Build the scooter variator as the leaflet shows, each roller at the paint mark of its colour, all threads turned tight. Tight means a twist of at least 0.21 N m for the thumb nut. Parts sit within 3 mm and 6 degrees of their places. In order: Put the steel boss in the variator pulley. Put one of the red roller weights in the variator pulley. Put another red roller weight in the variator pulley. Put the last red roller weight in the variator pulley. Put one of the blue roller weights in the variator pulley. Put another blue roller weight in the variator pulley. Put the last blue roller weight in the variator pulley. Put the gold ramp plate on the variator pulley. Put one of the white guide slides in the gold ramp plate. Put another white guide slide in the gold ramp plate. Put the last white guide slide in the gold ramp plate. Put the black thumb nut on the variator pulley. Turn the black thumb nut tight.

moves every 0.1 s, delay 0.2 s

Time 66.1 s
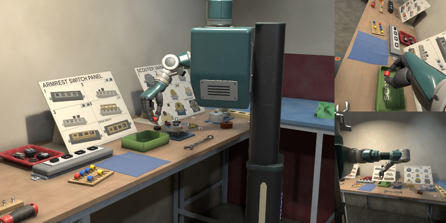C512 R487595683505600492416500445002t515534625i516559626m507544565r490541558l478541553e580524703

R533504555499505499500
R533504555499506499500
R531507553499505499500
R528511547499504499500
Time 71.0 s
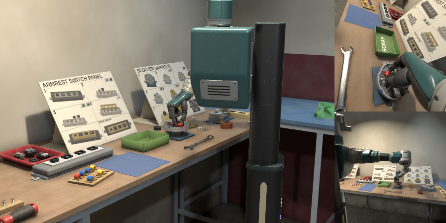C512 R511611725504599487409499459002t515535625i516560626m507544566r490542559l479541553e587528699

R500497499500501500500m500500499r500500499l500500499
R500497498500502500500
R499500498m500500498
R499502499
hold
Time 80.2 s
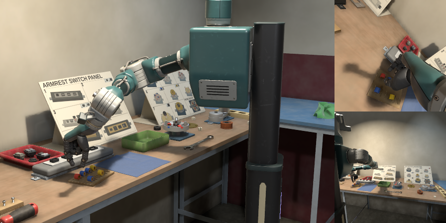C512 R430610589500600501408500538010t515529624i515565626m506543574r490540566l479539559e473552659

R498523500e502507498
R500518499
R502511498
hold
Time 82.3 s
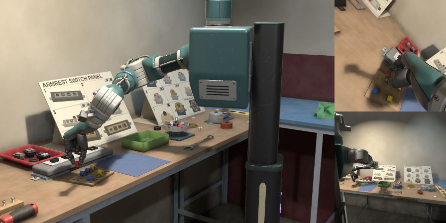C512 R430603592499600501407499537002t515534625i516558626m506544568r491540560l479539555e474548663

R525491559502503499500e535489552
R526497561501503498500e542490550
R526500560501503498500m500501499r500502499l500501499e547490547
R525500559502503499500e552489545
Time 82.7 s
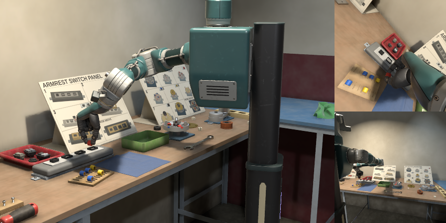C512 R439598615500600503409499541002t515534625i516558626m507544565r490540558l479540553e487542683

R525499559502502499500e558489541
R526499559502502499500e562487536
R528500559501503498500e566485531
R529499558501503498500
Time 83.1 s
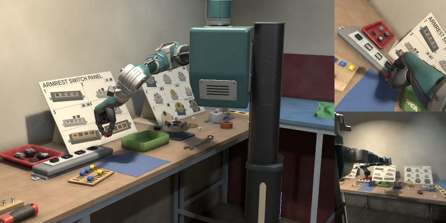C512 R449597641501600505410499544003t515534625i516558626m507545564r490542557l478541552e510537701

R531499556501503499500
R533499555502503499500
R535499554502503499500
R536499554501503499500
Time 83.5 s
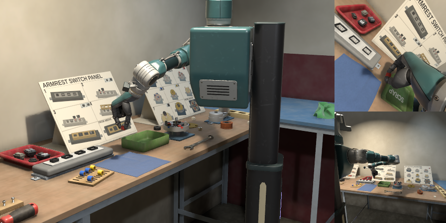C512 R462597666503600507412500547003t515534625i516558626m507545564r490542557l478541552e539532709

R537499553501503499500
R538499552
R540500551501502499500e563486482
R541500550501503499500e557488478
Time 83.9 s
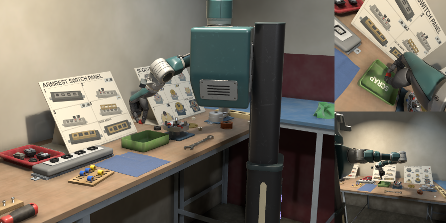C512 R477597689505600508414500551003t515534625i516558626m507545564r490542557l478541552e568525707

R540499550502503500500
R541499550502503500500
R541499551501503499500
R540500550501502499500e526488481
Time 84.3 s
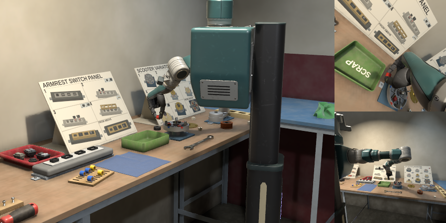C512 R493597711506599510416499554003t515534625i516558626m507545564r490542557l478541552e589520698

R538503549501502499500e520489485
R535507544501502499500e510491491
R524515529501502499500e502497498
R512521513
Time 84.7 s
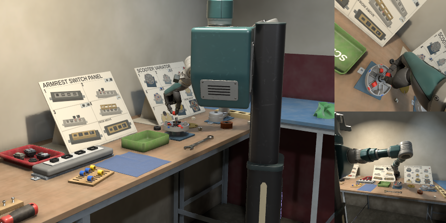C512 R509599733508599511417500556003t515534625i516558626m507545564r490542557l478541552e598515692

R503519503
R500513500
R499507499
hold
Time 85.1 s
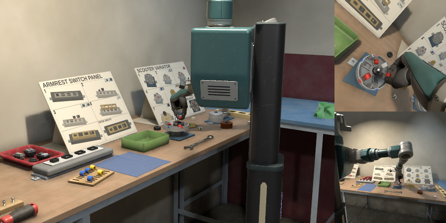C512 R512606737508599511418500557003t515534625i516558626m507545564r490542557l478541552e596516693

hold
R500499498
hold
R499501498501500501500
R498503497
R497503497
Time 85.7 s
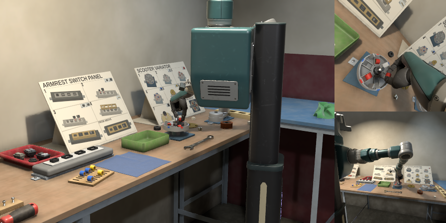C512 R512607737508599512418500557003t515534625i516558626m507545564r490542557l478541552e596517693

R498504497
R499505498501499501500
R500505499
R500504499500500500500
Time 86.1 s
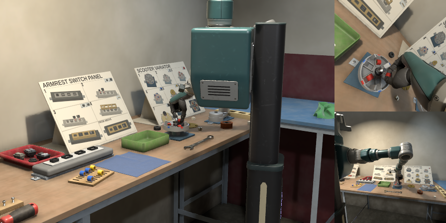C512 R511609736507599512418499557003t515534625i516558626m507545564r490542557l478541552e596518693

R499504499
R499503499
hold
hold
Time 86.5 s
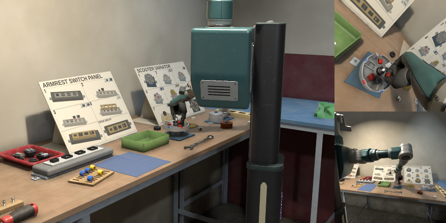C512 R511611736507599513418498557003t515534625i516558626m507545564r490542557l478541552e595519694

Rt501506498i501494498
Rt500502499i500498499
Rt500499500i500501500
Rt500499500
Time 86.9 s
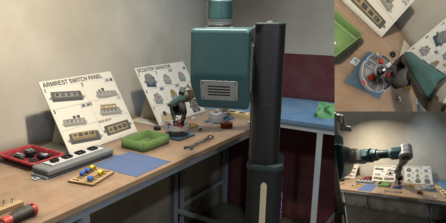C512 R511611736507599513418498557003t515533625i516558626m507545564r490542557l478541552e595519694

Rt500498500i500502500
Rt500498500i499503500
Rt500495500i499506500m500500502r500500501l500499501
Rt500497500m500499505r500500502l501498503
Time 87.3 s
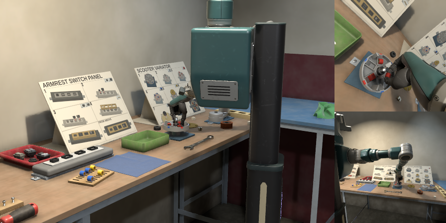C512 R511611736507599513418498557007t515531625i516560626m507545564r490542557l478541552e595519694

Ri500503500m500500504r500497504l501498503
Rt500501500m500499506r500498506l500499505
R500497498m500500505l500500504
R499487497m500499504r500501503
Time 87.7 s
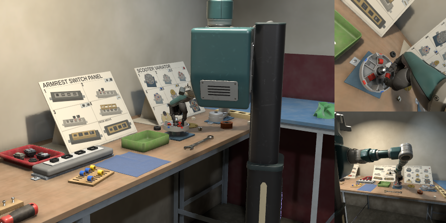C512 R511611736507599513418498557011t515528625i515565626m507544569r490540562l479539556e595519694

R497475494m499500502r500500502l500500502
R488469483r500500502
R478470471499499500500m500500501
R467481460499498501500e494507506
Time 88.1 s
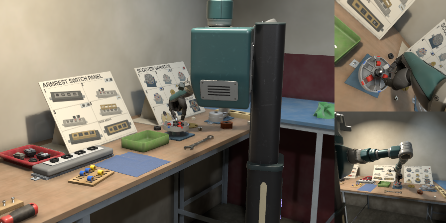C512 R510602733506599513418498557010t515529625i515565626m506543573r490540565l478539559e597516692

R462492453499497501500e484512513
R459498449499497500500e475514519
R459500449498498500500
R459500449498498501500
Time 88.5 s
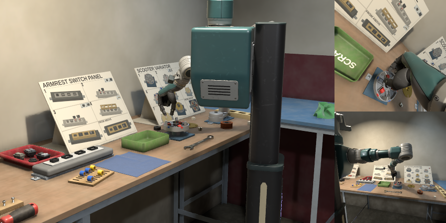C512 R495597714505599511416498554010t515529625i515565626m507543574r490540566l478539559e592519697

R460501449499497501500
R461500448499497501500
R461500448499498500500
R463500447499498500500
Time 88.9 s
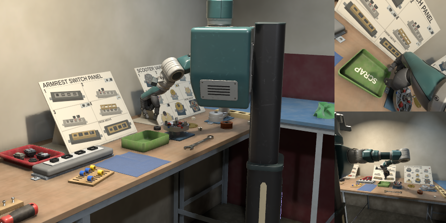C512 R479597693504600509414498551010t515529625i515565626m507543574r490540566l478539559e572524706

R465500445498497501500
R469500444498497501500e436510504
R471499443499497501500
R472499442499497501500
